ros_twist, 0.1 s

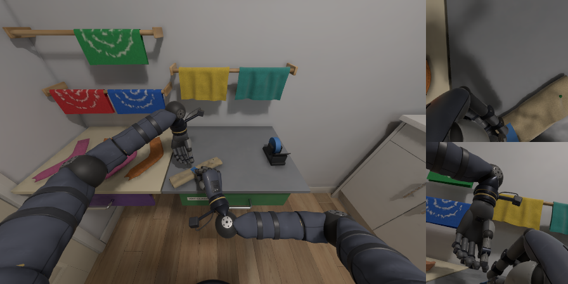R 510 63 856, 73 53 -42, 54 -9 83, 0, tips 13 41 125, 19 50 125, 6 45 63, -10 43 56, -22 41 51. L 567 94 867, -56 -36 -75, -63 -40 67, 0, tips 14 -43 124, 22 -52 126, 4 -51 125, -12 -51 122, -28 -53 109. Base. Head 0 39. Camera 136 0 1318, 78 0 -63, 0 -100 0

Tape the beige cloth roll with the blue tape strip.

right_twist: {linear: {x: 0.005, y: -0.001, z: -0.030}, angular: {x: 0.03, y: -0.03, z: 0.00}}
right_gripper: {position: 0.000}
right_thumb: {thumb_x: 0.000, thumb_y: 0.000, thumb_z: 0.000}
right_index: {index_x: 0.000, index_y: 0.000, index_z: 0.000}
right_middle: {middle_x: 0.000, middle_y: 0.000, middle_z: 0.000}
right_ring: {ring_x: 0.000, ring_y: 0.000, ring_z: 0.000}
right_little: {little_x: 0.000, little_y: 0.000, little_z: 0.000}
left_twist: {linear: {x: -0.013, y: -0.005, z: -0.017}, angular: {x: 0.00, y: 0.00, z: 0.00}}
left_gripper: {position: 0.000}
left_thumb: {thumb_x: 0.000, thumb_y: 0.000, thumb_z: 0.000}
left_index: {index_x: 0.000, index_y: 0.000, index_z: 0.000}
left_middle: {middle_x: 0.000, middle_y: 0.000, middle_z: 0.000}
left_ring: {ring_x: 0.000, ring_y: 0.000, ring_z: 0.000}
left_little: {little_x: 0.000, little_y: 0.000, little_z: 0.000}
cmd_vel: {linear: {x: 0.000, y: 0.000}, angular: {z: 0.00}}
head: {pan: 0.00, tilt: 0.00}
